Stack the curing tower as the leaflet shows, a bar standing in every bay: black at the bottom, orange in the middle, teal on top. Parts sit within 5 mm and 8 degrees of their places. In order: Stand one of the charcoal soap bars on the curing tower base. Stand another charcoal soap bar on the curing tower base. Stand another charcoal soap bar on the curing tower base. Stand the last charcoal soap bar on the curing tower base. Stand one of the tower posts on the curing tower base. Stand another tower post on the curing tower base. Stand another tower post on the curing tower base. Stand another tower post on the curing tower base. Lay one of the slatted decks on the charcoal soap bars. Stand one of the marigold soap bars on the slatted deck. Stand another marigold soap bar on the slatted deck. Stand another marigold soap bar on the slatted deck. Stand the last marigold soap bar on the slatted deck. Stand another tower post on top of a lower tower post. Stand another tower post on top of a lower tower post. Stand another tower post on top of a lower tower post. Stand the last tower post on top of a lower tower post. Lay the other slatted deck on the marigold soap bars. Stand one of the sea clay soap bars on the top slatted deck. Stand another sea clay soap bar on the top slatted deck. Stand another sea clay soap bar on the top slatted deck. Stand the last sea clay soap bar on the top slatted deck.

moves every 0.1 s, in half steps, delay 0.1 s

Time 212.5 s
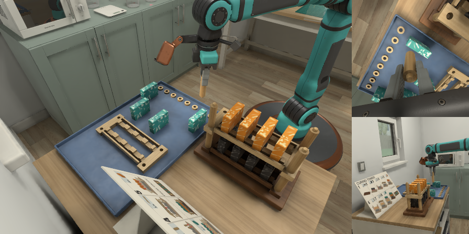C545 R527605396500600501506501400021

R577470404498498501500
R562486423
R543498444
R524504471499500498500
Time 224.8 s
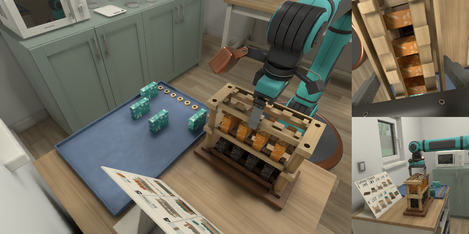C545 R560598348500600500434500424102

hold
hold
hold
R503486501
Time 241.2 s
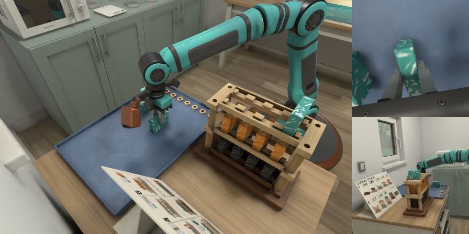C545 R484646392500600500574500433024

R502494499
R502478499
R502456499
R504420500
R504390500
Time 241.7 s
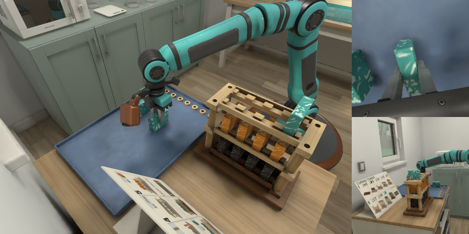C545 R484642391501600500574500433024

R508370497
R511362495
R523364488
R535366480
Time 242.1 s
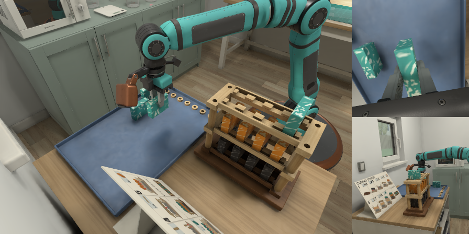C545 R485621391500600500574500433024

R551372472
R563380465
R576392456500498500500
R587402450
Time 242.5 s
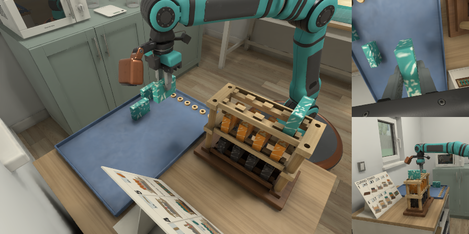C545 R493600386500600500574500433024

R597414443
R603424439
R609438436
R612448434
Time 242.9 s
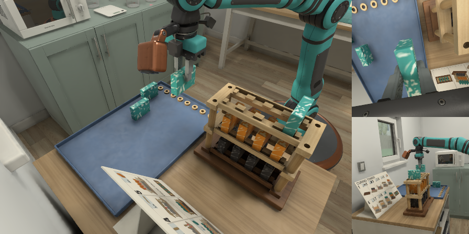C545 R509586376500600500575500433024

R616458433
R618464432498498501500
R620472431
R619478429
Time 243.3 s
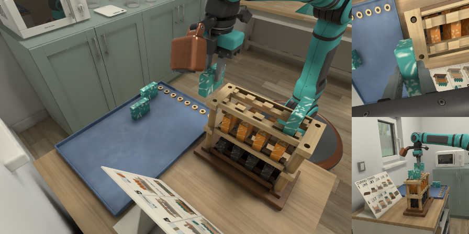C545 R529579365500600500575500434024

R620484428
R619492429
R618498432
R610506435
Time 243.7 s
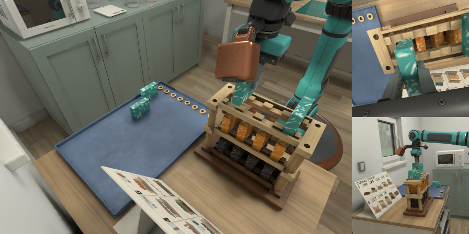C545 R549577353499600500575501434024

R592510447
R566512463
R538508481
hold
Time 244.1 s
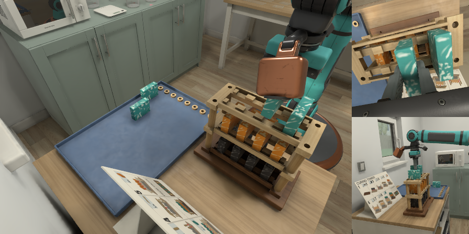C545 R564579344500600500575501434024

hold
R500498500
hold
R501498502
hold
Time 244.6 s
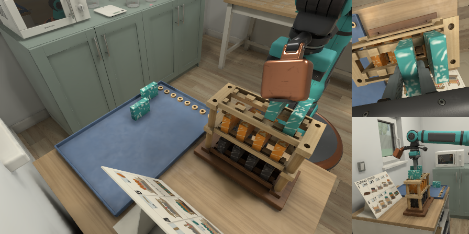C545 R565580343500600500575500434024

R500498504
R500498504
hold
hold
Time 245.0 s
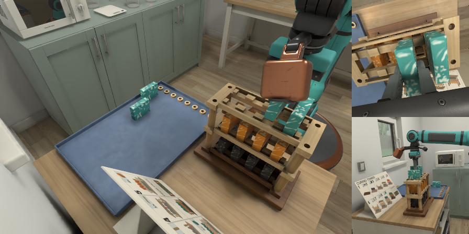C545 R565580343500600500575500434024

hold
R501506502
R501516502
R501522502
R501522502
